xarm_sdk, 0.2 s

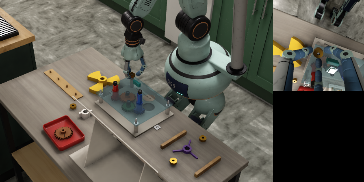R 255 -59 76, -1 0 -100, 16 99 0, 33, tips 0 -25 146, 21 12 146, -21 13 147. Base. Camera 1171 1030 1115, -51 -59 -63, -77 64 2
arm.set_servo_cartesian([255.1, -59.4, 76.0, 179.9, -0.4, 170.7])
arm.set_gripper_position(200)
arm.move_thumb(0.0, -24.9, 146.4)
arm.move_index(21.1, 12.4, 146.5)
arm.move_middle(-21.3, 12.5, 146.6)
base.move(0.0, 0.0, 0.0)

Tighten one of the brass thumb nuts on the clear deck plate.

arm.set_servo_cartesian([255.3, -59.3, 76.1, 179.7, -0.2, 199.9])
arm.set_gripper_position(201)
arm.move_index(20.8, 12.1, 146.1)
arm.move_middle(-20.6, 12.0, 146.1)
base.move(-0.1, -0.1, 0.0)
